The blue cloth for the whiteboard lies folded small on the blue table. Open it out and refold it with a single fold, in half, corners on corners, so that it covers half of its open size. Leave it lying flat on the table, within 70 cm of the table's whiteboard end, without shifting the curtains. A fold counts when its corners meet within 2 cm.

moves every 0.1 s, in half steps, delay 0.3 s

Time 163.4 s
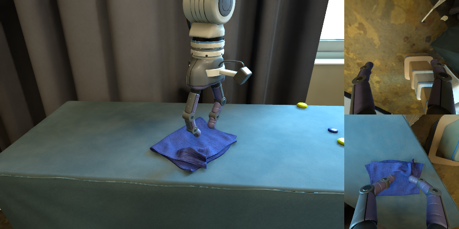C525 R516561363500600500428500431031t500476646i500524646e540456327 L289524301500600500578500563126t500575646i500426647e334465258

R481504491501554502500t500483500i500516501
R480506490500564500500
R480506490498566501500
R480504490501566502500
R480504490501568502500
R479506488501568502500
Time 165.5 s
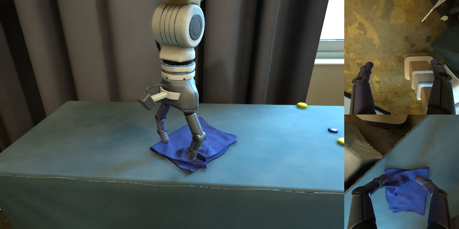C525 R502569357498600503434497575063t500460646i500539647e537463331 L289524301500600500578500563126t500575646i500426647e334465258

R499506496
R499500496
hold
hold
R497498500t500494500i500506500
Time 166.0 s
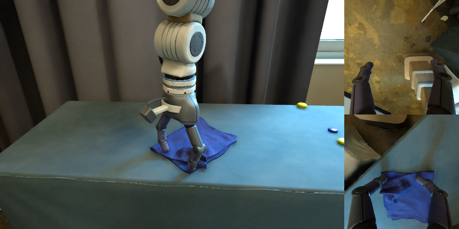C525 R502575357497600503434496575063t500460646i500539647e536466332 L289524301500600500578500563126t500575646i500426647e334465258

R497496502t500489500i500511499
R495496504t500488500i500512499
R495498504t500491499i500507499
R496498501t500495499i500501500
R496496501
Rt500499500i500498500
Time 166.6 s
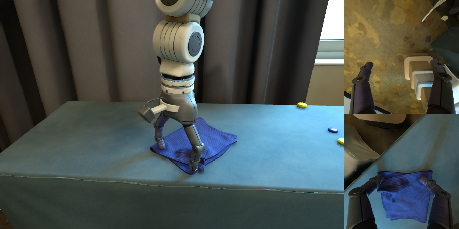C525 R501575358497600503434496575084t500449646i500550646e536467333 L289524301500600500578500563126t500575646i500426647e334465258

Rt500502500
Rt500504500
Ri500498500
Rt500506501i500492500
R500498497t500509501i500486500
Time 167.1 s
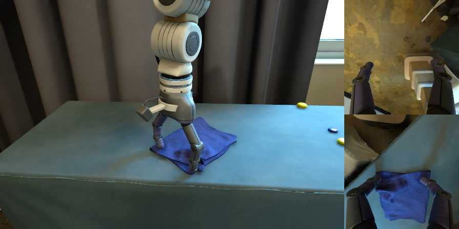C525 R500575359497600503434496575085t500447645i500549646e535468333 L289524301500600500578500563126t500575646i500426647e334465258

R500500497t500509501i500487500
R499502498499500498500t500506500i500493500
Rt500505500
Rt500506500i500498500
hold
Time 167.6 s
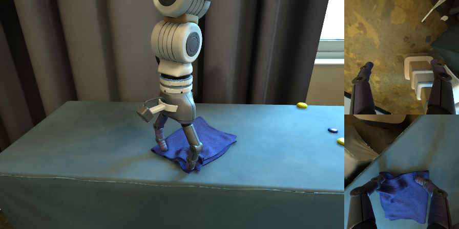C525 R500575359497600503434496575064t500456646i500536646e535468333 L289524301500600500578500563126t500575646i500426647e334465258

R499500498
hold
Ri500499500
R497500502t500498500i500504501
R494500505t500491500i500513501
R492500506t500487500i500518500
R494500505t500488500i500518500
Rt500490499i500515499
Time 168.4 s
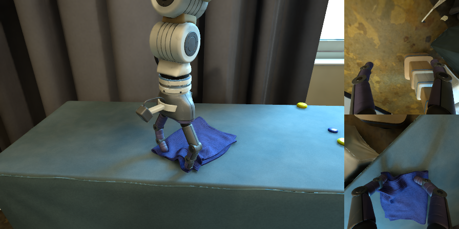C525 R500575359498600502434497575061t500458646i500536646e535469334 L289524301500600500578500563126t500575646i500426647e334465258

Rt500492499i500510499
Rt500493499i500507499
hold
Ri500500499
Rt500501500i500499500
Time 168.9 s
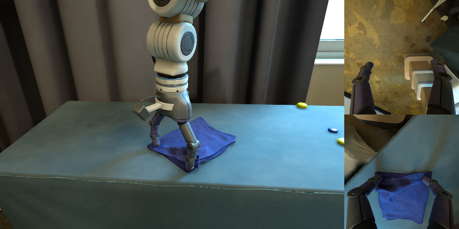C525 R499575361498600502434497575094t500446646i500556647e534470334 L289524301500600500578500563126t500575646i500426647e334465258

R500496497t500509501i500490502
R500484497t500516501i500481502
R499472498t500521500i500472500
R500460497t500517498i500475498
R500460497t500487500i500513499
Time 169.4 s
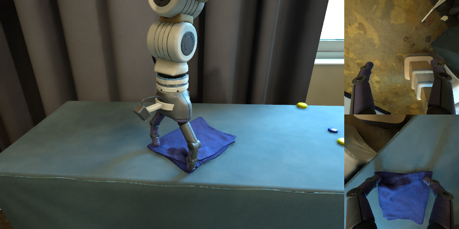C525 R499575360498600502434497575090t500448646i500554647e534470334 L289524301500600500578500563126t500575646i500426647e334465258

R500474497i500521500
hold
hold
hold
R530496525500496500500t500509500i500492500
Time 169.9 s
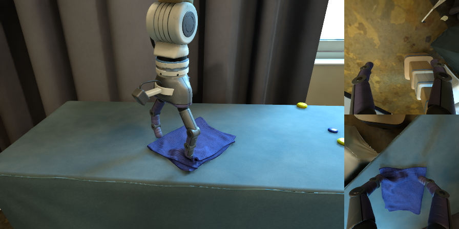C525 R499568360498600503434496575084t500448647i500549647e536465333 L289524301500600500578500563126t500575646i500426647e334465258

R561494554500494500500t500514500i500489500
R574494565500492500500i500489500
R575494567502492499500i500496500
R575494567502492499500t500498500
R571494565502494499500t500500499i500487499
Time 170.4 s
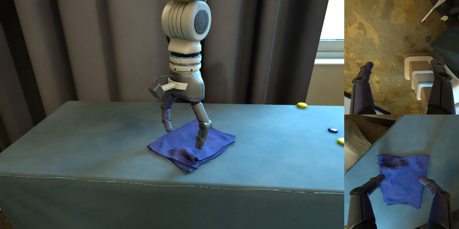C525 R507567368497600502432497573073t500456646i500545647e536465332 L289524301500600500578500563126t500575646i500426647e334465258

R564500558502494499500t500501500i500497500
R553506546t500513498i500483497
R530504525500498497500t500501500i500503500
R509498506500498497500t500498500
R500496497
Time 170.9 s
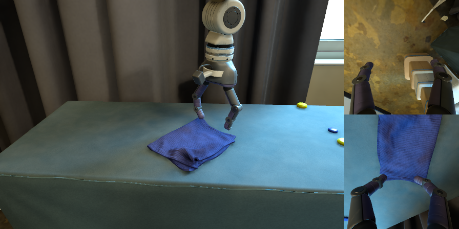C525 R526568386497600502427496568060t500459646i500536647e533471336 L289524301500600500578500563126t500575646i500426647e334465258

Ri500504500
Ri500502500
hold
R501508494
R501526492500496500500
R501534492
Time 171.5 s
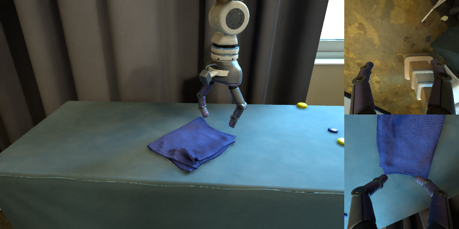C525 R528568388498600502426497567062t500460646i500539646e529474338 L289524301500600500578500563126t500575646i500426647e333465258

R501526494
R499514496
hold
hold
hold
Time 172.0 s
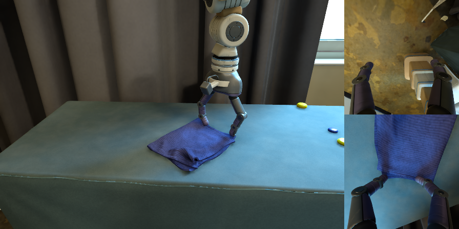C525 R529575388498600501425497566063t500460646i500539646e528478339 L289524301500600500578500563126t500575646i500426647e334465258

R496498498t500494500i500506500
R494498499t500488500i500512500
R493498500t500487500i500514500
R493498500t500488500i500513500
R496498501t500491500i500509500
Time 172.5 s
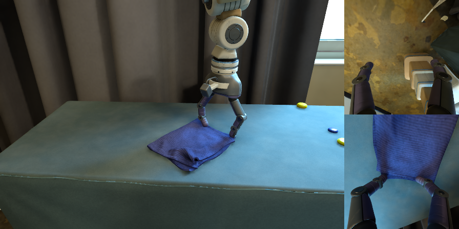C525 R528575388498600502425497566066t500458646i500541646e527478339 L289524301500600500578500563126t500575646i500426647e334465258

R497498500
R496498498t500501500i500501500
R498498497t500511500i500489500
Rt500520499i500475499
Rt500529497i500461495
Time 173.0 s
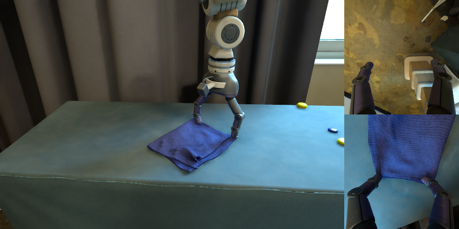C525 R527575389498600501425497566091t500446646i500554647e526479340 L289524301500600500578500563126t500575646i500426647e334465258

Rt500524496i500467494
Rt500521495i500475493
Rt500513498i500489498
Rt500506501i500499502
Ri500503503
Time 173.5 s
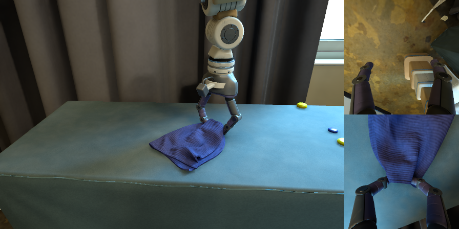C525 R527576389498600501425497566024t500476643i500517642e525479340 L289524301500600500578500563126t500575646i500426647e334465258

Rt500500502i500504503
Rt500500502i500504502
Ri500503502
Ri500503501
Rt500494502i500507502
Rt500479503i500521503
Rt500467502i500533503
Rt500467500i500532501
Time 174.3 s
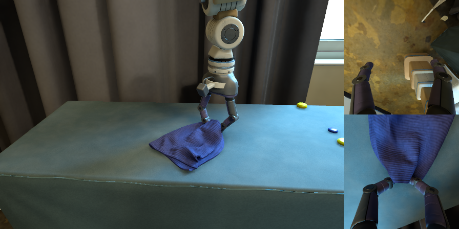C525 R527576389498600502425497566013t500485645i500515644e526479340 L289524301500600500578500563126t500575646i500426647e334465258

Rt500473498i500527498
Rt500482497i500520497
Rt500488498i500515498
Rt500496499i500510498
Rt500505501i500504499
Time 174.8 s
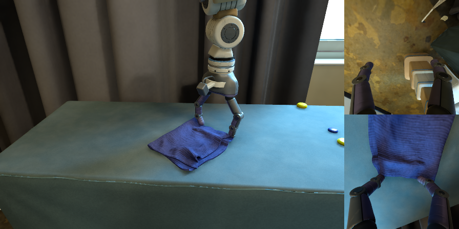C525 R527575389498600502425497566082t500449646i500548647e526479340 L289524301500600500578500563126t500575646i500426647e334465258

Rt500508502i500500499
Ri500493501
Rt500503501i500491502
R498496497t500502500
Rt500502500
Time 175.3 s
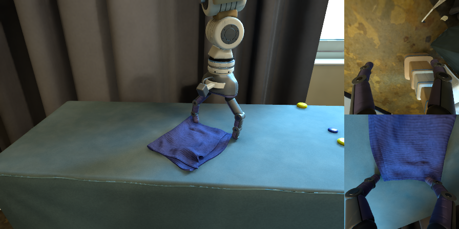C525 R527576389498600502425497566101t500444645i500561645e526479340 L289524301500600500578500563126t500575646i500426647e334465258

Rt500502500i500488501
Rt500515500i500469498
Rt500526498i500456492
Ri500467493
R499498496i500486497
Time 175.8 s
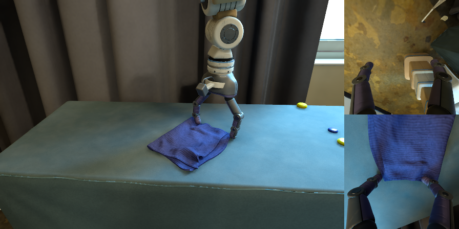C525 R527576389498600502425497566088t500448646i500552646e525479340 L289524301500600500578500563126t500575646i500426647e334465258

Rt500510498i500494501
Rt500506500i500499503
Rt500502501i500501503
Rt500500501
Rt500500501i500502502
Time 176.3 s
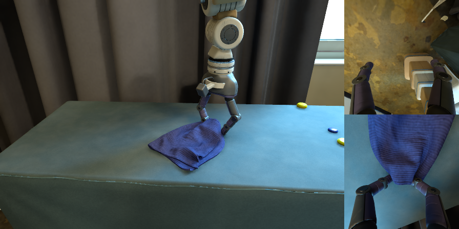C525 R527576389498600502425497566022t500475644i500514642e525480340 L289524301500600500578500563126t500575646i500426647e334465258

R498484497t500500501i500502502
R498468497
R499458496
R501458494
R500468493
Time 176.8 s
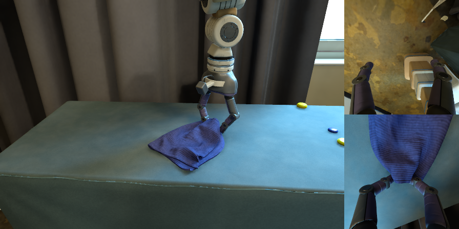C525 R527574390498600502425497566021t500478645i500515645e526479340 L289524301500600500578500563126t500575646i500426647e334465258

hold
hold
R499498496500498500500t500495501i500512501
Rt500483501i500523501
R499496496t500472500i500533500
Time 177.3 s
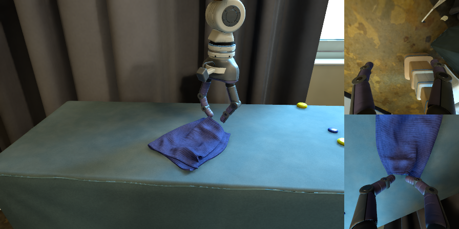C525 R527567389498600502425497566022t500477646i500516646e528474339 L289524301500600500578500563126t500575646i500426647e334465258

Rt500476500i500526500
Rt500486499
hold
hold
R505508494492506489500
